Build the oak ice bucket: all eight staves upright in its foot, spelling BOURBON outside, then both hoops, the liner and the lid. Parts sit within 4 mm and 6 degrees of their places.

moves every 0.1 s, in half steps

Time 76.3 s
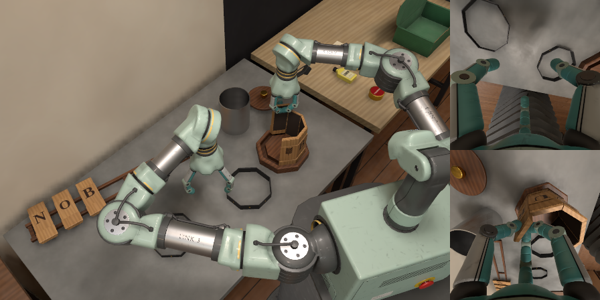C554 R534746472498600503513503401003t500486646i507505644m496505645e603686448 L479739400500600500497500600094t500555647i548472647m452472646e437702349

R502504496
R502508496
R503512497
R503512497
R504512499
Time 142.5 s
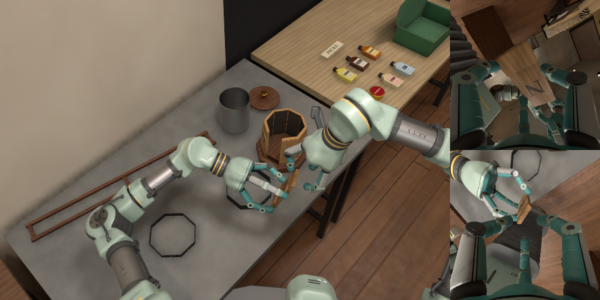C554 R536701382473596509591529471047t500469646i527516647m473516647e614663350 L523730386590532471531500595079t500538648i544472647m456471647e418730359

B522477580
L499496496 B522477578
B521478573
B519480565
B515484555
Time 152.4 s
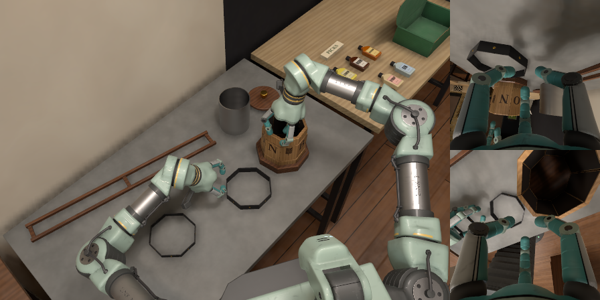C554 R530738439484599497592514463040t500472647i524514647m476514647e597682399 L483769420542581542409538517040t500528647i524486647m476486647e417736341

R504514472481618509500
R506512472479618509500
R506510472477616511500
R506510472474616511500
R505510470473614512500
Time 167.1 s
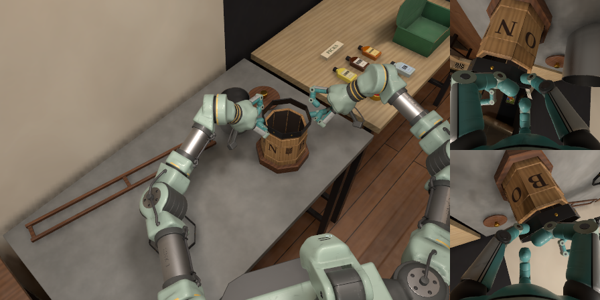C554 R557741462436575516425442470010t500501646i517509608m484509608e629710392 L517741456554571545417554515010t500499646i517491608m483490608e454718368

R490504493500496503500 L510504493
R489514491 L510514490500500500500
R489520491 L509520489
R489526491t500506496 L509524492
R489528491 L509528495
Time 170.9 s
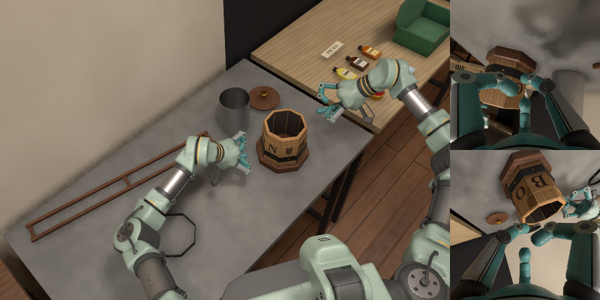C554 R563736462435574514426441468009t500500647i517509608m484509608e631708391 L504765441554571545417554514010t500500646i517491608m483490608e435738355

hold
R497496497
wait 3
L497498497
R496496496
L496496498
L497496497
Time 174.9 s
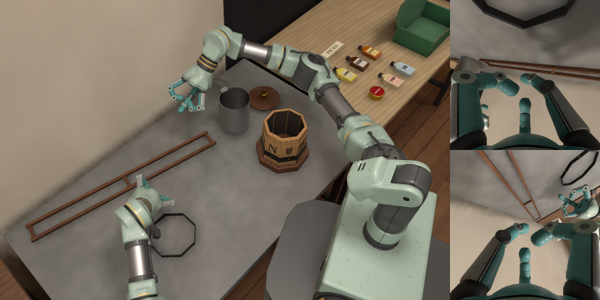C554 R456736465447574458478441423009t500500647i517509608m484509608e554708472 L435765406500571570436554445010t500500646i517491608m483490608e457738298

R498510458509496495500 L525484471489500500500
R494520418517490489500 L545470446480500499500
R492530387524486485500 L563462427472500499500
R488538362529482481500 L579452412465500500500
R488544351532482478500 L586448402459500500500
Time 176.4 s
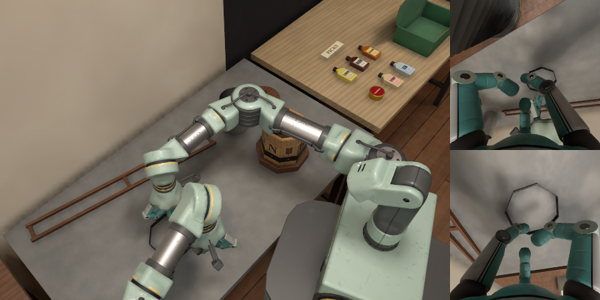C554 R449765386497600497500497400009t500500647i517509608m484509608e508701434 L480740352499600504436503423010t500500646i517491608m483490608e452696287

R499568446 L528484474
R502556476 L514492489493500498500
R502534496 L507496499497500500500
hold
R503502500500500500500
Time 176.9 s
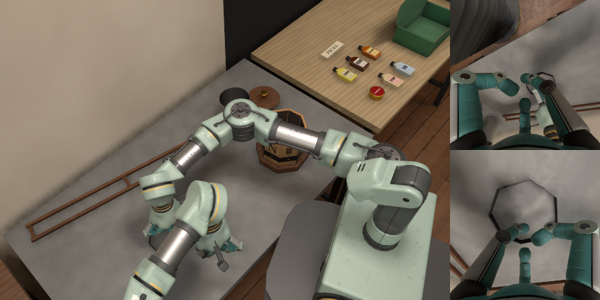C554 R449774381500600500502500400009t500500647i517509608m484509608e503706426 L483739350500600500436500423010t500500646i517491608m483490608e453694288

hold
hold
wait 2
R503498503 L503498503
R504498504
L504498504
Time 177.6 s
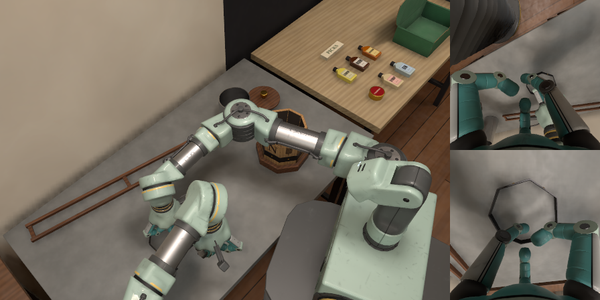C554 R449774381500600500502500400009t500500647i517509608m484509608e503706426 L483739350500600500436500423010t500500646i517491608m483490608e453693289

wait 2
L503498500
hold
Rt500497501i500501503m499501503
Rt500479507i507504519m493504519
Rt500453508i526516536m473516536
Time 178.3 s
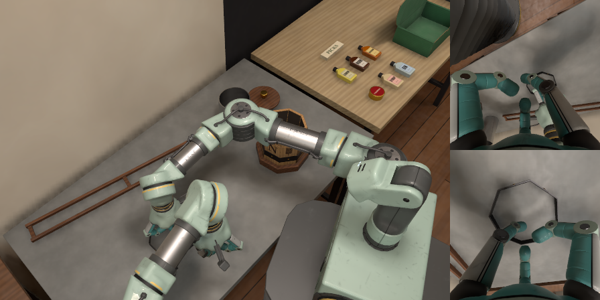C554 R449774382500600500502500400021t500489651i520511619m480511620e503707426 L483739350500600500436500423010t500500646i517491608m483490608e453694289

Rt500434502i546527535m454527535
Rt500441495i544525520m456525520
Rt500461491m472516504
Rt500482494i514508498m486508498
hold
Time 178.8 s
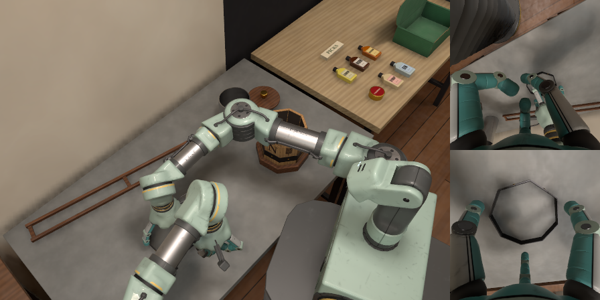C554 R449774382500600500502500400142t500419647i569539647m431540647e503707426 L483739350500600500436500423010t500500646i517491608m483490608e453694289

hold
R503508500
R503520500
R503532500499498499500
R503534500
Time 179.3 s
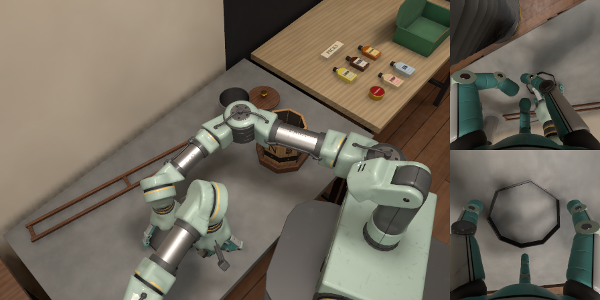C554 R449778382500600500503500400142t500418647i571541647m429541647e503708426 L483739350500600500436500423010t500500646i517491608m483490608e453694289

R504532499
R503526500
R503516500
hold
hold
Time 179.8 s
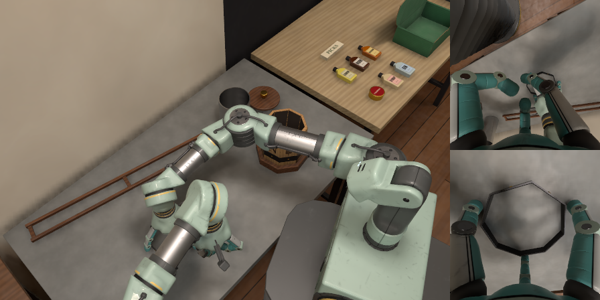C554 R449783382500600500503500400142t500418647i571541647m429541647e503712426 L483739350500600500436500423010t500500646i517491608m483490608e453694289

R503498500
hold
Rt500504500i496498500m504498500
Rt500512500i489494500m511494500
Rt500512500
Rt500507500i499500500m502499500
Rt500502502i495496503m505497503
Rt500506503i487492505m512492505
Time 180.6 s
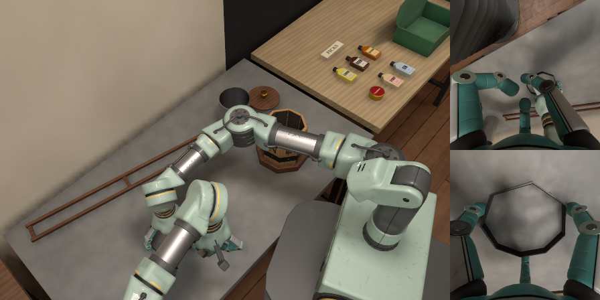C554 R449783382500600500503500400137t500425646i566539646m433540646e503712426 L483739350500600500436500423010t500500646i517491608m483490608e453694289

Rt500509504i483488505m517489505
Ri484491504m515491504
Rt500511503
Ri486492503
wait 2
R503478500
R506456503
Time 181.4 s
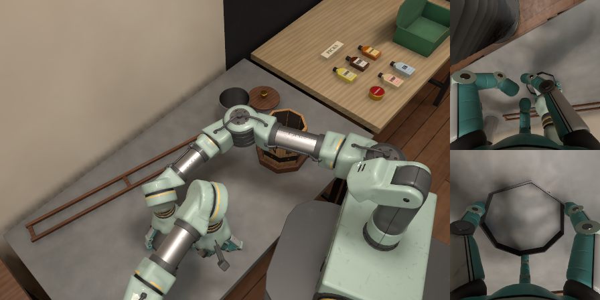C554 R450782382501600500503500400135t500424648i565537647m435538647e503712426 L483739350500600500436500423010t500500646i517491608m483490608e453694289

R518424513
R536406529
R560394548499498501500
R575390564
R587390574500496500500
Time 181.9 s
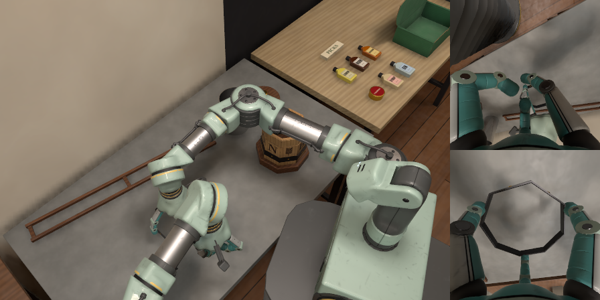C554 R457764388499600500504500400135t500424648i565537647m435538647e509700436 L483739350500600500436500423010t500500646i517491608m483490608e453694289

R594392579
R598396583501496499500
R602402585
R608418591499496499500
R613438596499496499500
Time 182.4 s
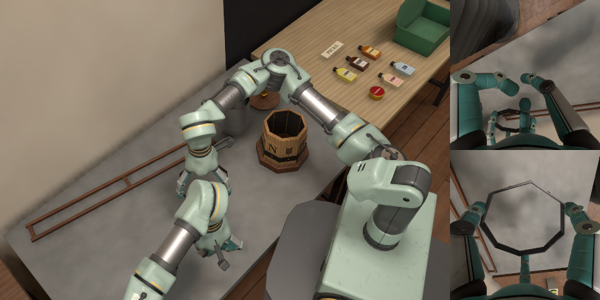C554 R477744406499600500506500400135t500424648i565537647m435538647e528686455 L483739350500600500436500423010t500500646i517491608m483490608e453694289

R619462602500494497500
R622480605501494499500
R625490605501494499500 L501498499
R623494604
R623494604501496499500
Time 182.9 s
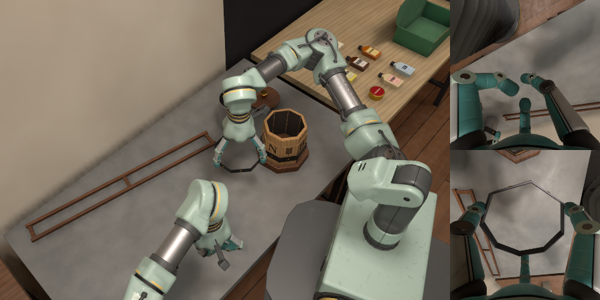C554 R502739428499600500510500401135t500424648i565537647m435538647e558685471 L483739350500600500436500423010t500500646i517491608m483490608e453694289

R623496604500496497500i486491503m514491503
R623496604501494499500
R620496601
R613500596501496499500
R602506585501496499500
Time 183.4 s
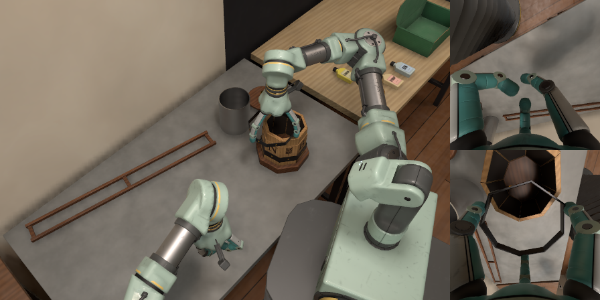C554 R528739450499600500513500401135t500423648i565537647m435537647e592692477 L483739351500600500436500423010t500500646i517491608m483490608e453694289

R573518560
R543526534
R517522512
hold
hold
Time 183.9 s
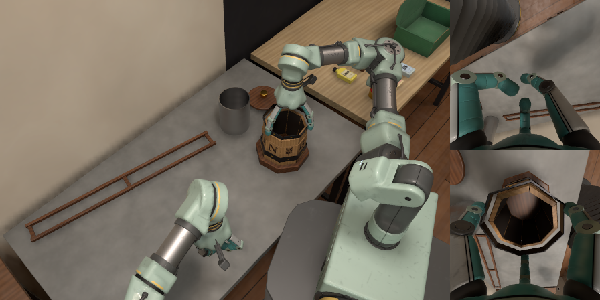C554 R537743458500600500515500401135t500423648i565537647m435537647e604699476 L483739350500600500436500423010t500500646i517491608m483490608e453694289

hold
hold
hold
hold
R499496496
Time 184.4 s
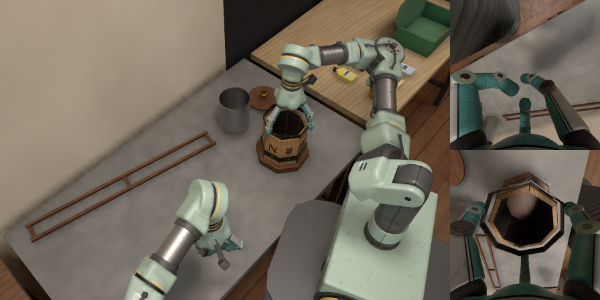C554 R537743458500600500515500401135t500423648i565537647m435537647e604699476 L483739350500600500436500423010t500500646i517491608m483490608e453694289

hold
Ri487490503m513490503
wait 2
R502498496
R500498494500500497500
R500500494
R500504494
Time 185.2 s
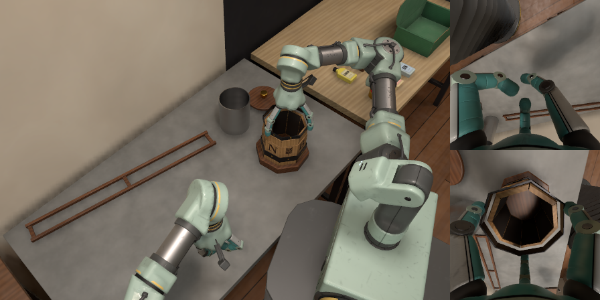C554 R537744458501600500515500401135t500423647i565536647m435537647e603698476 L483739350500600500436500423010t500500646i517491608m483490608e453694289

R500508497
R502510496
R501510499
R502510496
R500512497
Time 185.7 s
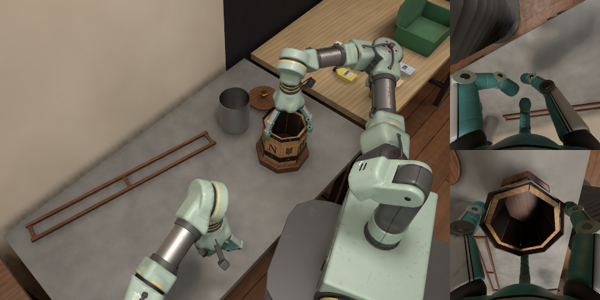C554 R537746458501600500515500401135t500423647i565536647m435537647e603699476 L483739350500600500436500423010t500500646i517491608m483490608e453694289

R502512496
R501512499
R501510499
R501510499
R502512496
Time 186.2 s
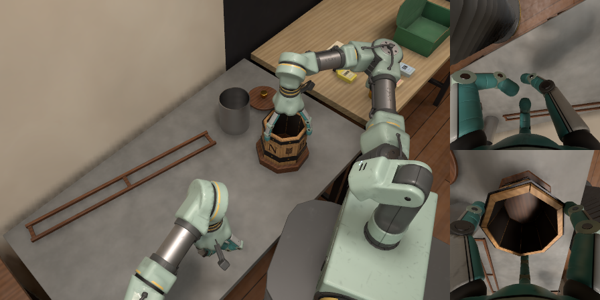C554 R537749458501600500515500401135t500423647i565536647m435537647e604700476 L483739350500600500436500423010t500500646i517491608m483490608e453694289

R502512496
R502512496
R501510499
R501510499
hold
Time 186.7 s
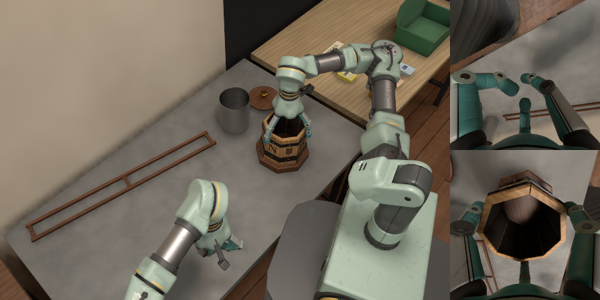C554 R537753458501600500515500401135t500423647i565536647m435537647e604701476 L483739350500600500436500423010t500500646i517491608m483490608e453694289

hold
R500496497
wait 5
Rt500508502i491494502m509493503
Rt500502501i497498501m503498501
Rt500499500i501500500m499500500
Rt500498500i502501500m498501500
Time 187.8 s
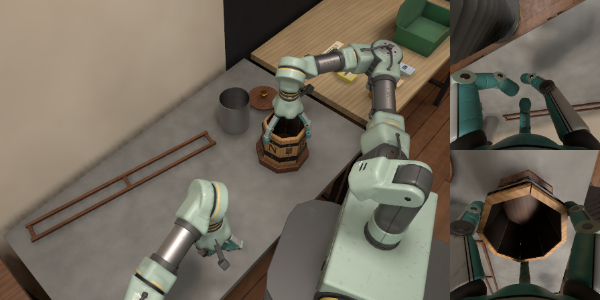C554 R537753458501600500515500401139t500420647i567537647m433538647e604701476 L483739350500600500436500423010t500500646i517491608m483490608e453694289

Rt500497500i503502500m497502500
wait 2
R503498497i502502500m499501500
Rm499501500
Rm499502500
hold
Ri500501500
R500492497
R500474497
R499450499
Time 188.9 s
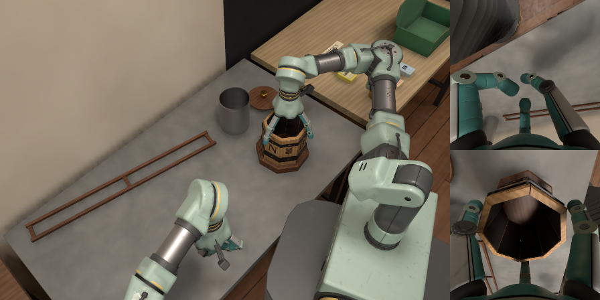C554 R537752458501600500514500401142t500418647i571541647m429541647e604701476 L483739350500600500436500423010t500500646i517491608m483490608e453694289

R490424507
R474412519
R441424545500504500500
R409446570500508500500
R384468590501510501500
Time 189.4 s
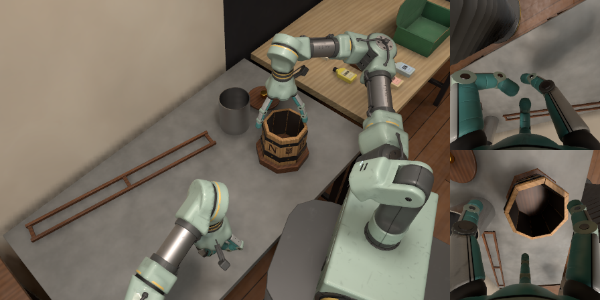C554 R529737464501600500513499401142t500418647i571541647m429541647e596694477 L483739350500600500436500423010t500500646i517491608m483490608e453694289

R376480599501510501500
R376484601501510501500
R380490597501510501500e375466484
R394510586
R416532569504506502500
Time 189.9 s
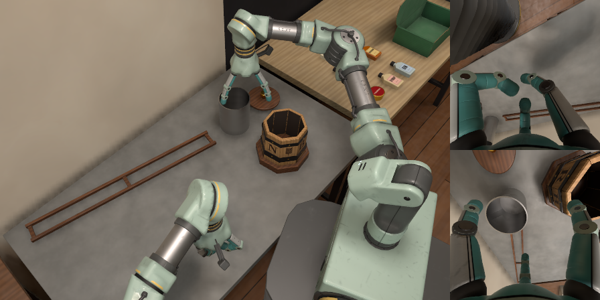C554 R503735485501600499506499400142t500418647i571541647m429541647e572687475 L483739351500600500436500423010t500500646i517491608m483490608e453694289

R449548543
R477548519
R496532504
R503516497
hold
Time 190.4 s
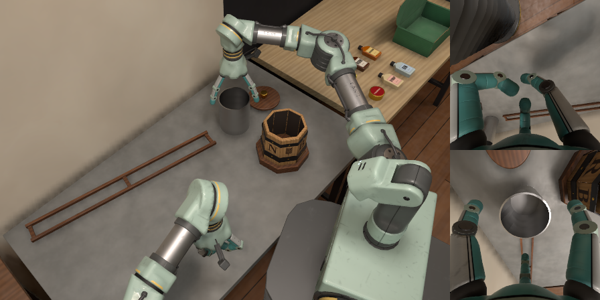C554 R497743491500600500504500400142t500418647i571541647m429541647e565691474 L483739351500600500436500423010t500500646i517491608m483490608e453694289

hold
hold
R501508499500502500500t500505500i496497500m504497500
R501520499499502501500t500512500i490494500m510494500
R503530500
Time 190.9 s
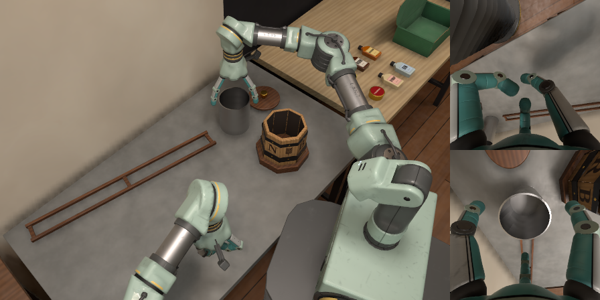C554 R497744491500600500504500400142t500421647i568540647m432539648e565692474 L483739350500600500436500423010t500500646i517491608m483490608e453694289

R501532499t500509499i492495499m508495499
R503530497t500498500i499499500m501499500
R502526496t500503501i493496501m506496501
R502516496t500500499i499499500m501499500
Rt500503499
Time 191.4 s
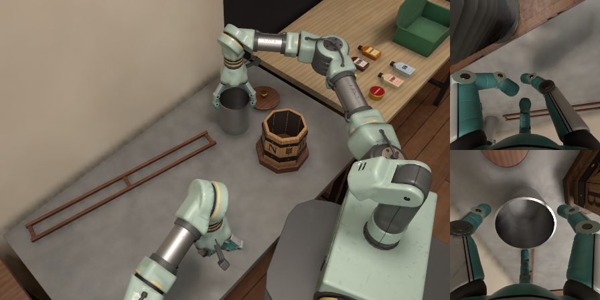C554 R497752491500600500503500400117t500431647i557533648m443533648e566695475 L483739350500600500436500423010t500500646i517491608m483490608e453694289

Ri499500500m500500499
Rt500506501i492496500m508496500
Rt500502501i498499500m502499500
Rt500504500i499500499m502499499
Rt500510499i502501499m506497499
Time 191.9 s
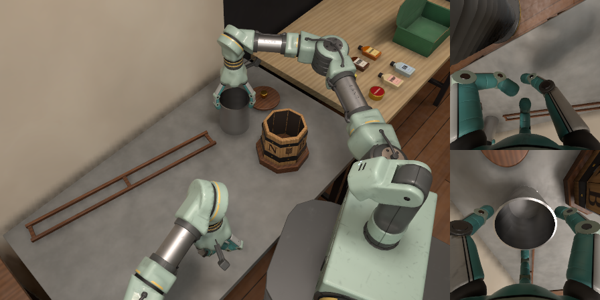C554 R497752491500600500503500400110t500435647i554531647m446531647e566695475 L483739350500600500436500423010t500500646i517491608m483490608e453694289

Rm508496499
Rt500509500m504497500
Rt500499501i495497501m504496501
Rt500504501i487493501m511491501
Rt500510500i481489500m518487499
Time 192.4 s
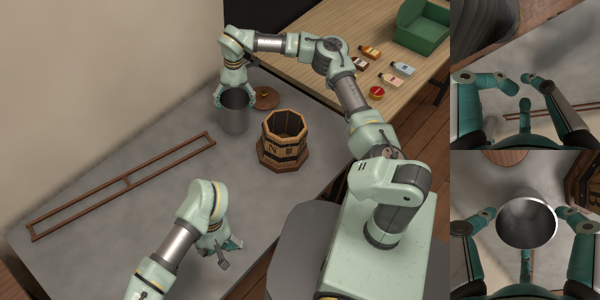C554 R497752491500600500503500400104t500440647i553531647m450529647e566695475 L483739350500600500436500423010t500500646i517491608m483490608e453694289

Rt500513500m519488499
R501498499
hold
Rm518489499
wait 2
R501480499
R503460497
R507428493
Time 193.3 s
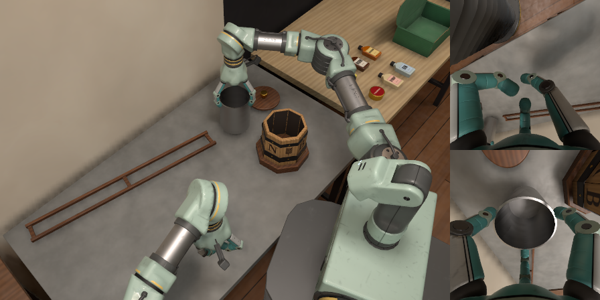C554 R497749491500600500503500400102t500440647i552529647m450528647e566694475 L483739351500600500436500423010t500500646i517491608m483490608e453694289

R513402485m517488499
R523380475
R533368468
R541362464
R546362462
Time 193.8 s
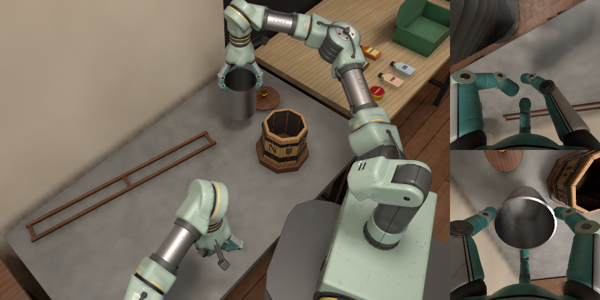C554 R502725486499600500503500400102t500440647i552529647m450528647e570683473 L483739350500600500436500423010t500500646i517491608m483490608e453694289

R552362456
R558370448
R575396434
R591428422
R606468411
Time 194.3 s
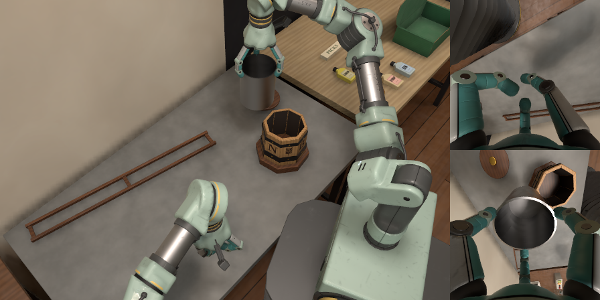C554 R517703474499600500503500400102t500440647i552529647m450528647e581671470 L483739350500600500436500423010t500500646i517491608m483490608e453694289

R611500408
R607524412
R593538423
R562542446i485490500m516488499
R533542468
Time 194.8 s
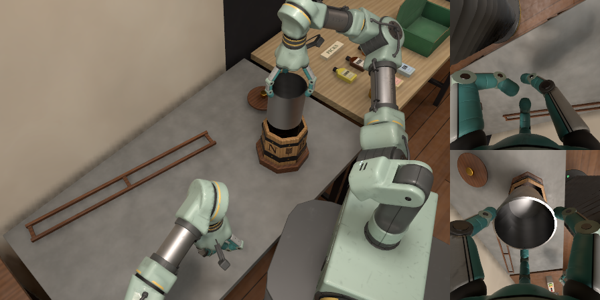C554 R536709459499600500503500400102t500440647i552529647m450527647e597680473 L483739350500600500436500423010t500500646i517491608m483490608e453694289

R512528486
hold
hold
hold
hold
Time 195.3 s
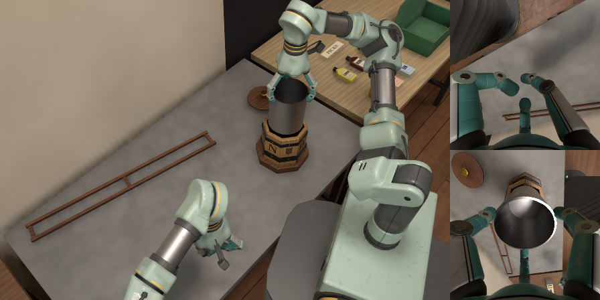C554 R536712458500600500503500400102t500440647i552529647m450527647e598683474 L483739350500600500436500423010t500500646i517491608m483490608e453694289

hold
R503504497
R503514497
R502522496
R502524496
R502532496
